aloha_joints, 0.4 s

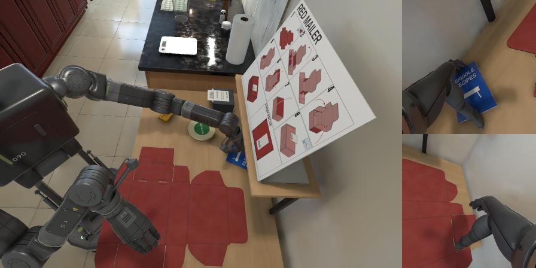R joints 60 -6 -44 97 10 -115 48, 497 50 983, 0 0 -100, 100 0 0, 96, tips 15 -12 123, 21 106 124, 4 106 125, -13 107 122, -28 104 102. L joints 47 46 -20 55 46 -57 1, 603 544 801, 1 1 -100, -97 -23 -1, 96, tips 15 32 111, 21 -124 112, 4 -125 113, -12 -125 109, -28 -117 92. Torso joints 265. Base. Camera 668 33 1647, -29 49 -82, 80 60 7
[0.816, 0.799, -0.357, 0.961, 0.802, -0.993, 0.020, 1.00, 0.015, 0.032, 0.111, 0.021, -0.124, 0.112, 0.004, -0.125, 0.113, -0.012, -0.125, 0.109, -0.028, -0.117, 0.092, 1.050, -0.105, -0.773, 1.701, 0.180, -2.013, 0.843, 1.00, 0.015, -0.012, 0.123, 0.021, 0.106, 0.124, 0.004, 0.106, 0.125, -0.013, 0.107, 0.122, -0.028, 0.104, 0.102, 0.265, 0.000, 0.000, 0.000]

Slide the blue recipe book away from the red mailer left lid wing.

[0.813, 0.799, -0.356, 0.962, 0.803, -0.990, 0.020, 1.00, 0.015, 0.033, 0.110, 0.021, -0.115, 0.119, 0.004, -0.117, 0.119, -0.012, -0.117, 0.115, -0.028, -0.109, 0.099, 1.050, -0.106, -0.773, 1.699, 0.180, -2.012, 0.843, 1.00, 0.015, -0.012, 0.123, 0.021, 0.106, 0.124, 0.004, 0.106, 0.125, -0.013, 0.107, 0.122, -0.028, 0.104, 0.102, 0.265, 0.000, 0.000, 0.000]
